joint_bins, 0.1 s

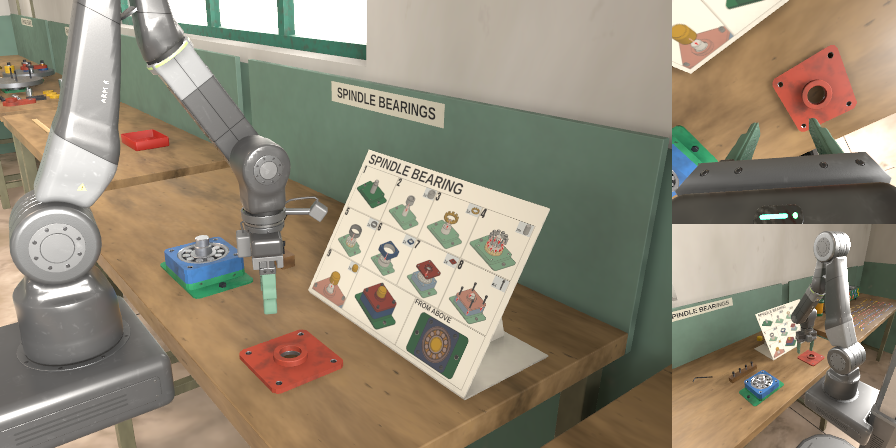R joints 8 26 121 1 33 16, 348 -104 91, 0 1 -100, -42 -91 -1, 70. Torso joints 536. Base. Camera -71 -929 576, 52 77 -37, 83 -56 -2

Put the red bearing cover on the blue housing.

140 133 124 129 128 114 163 128 128 128 128
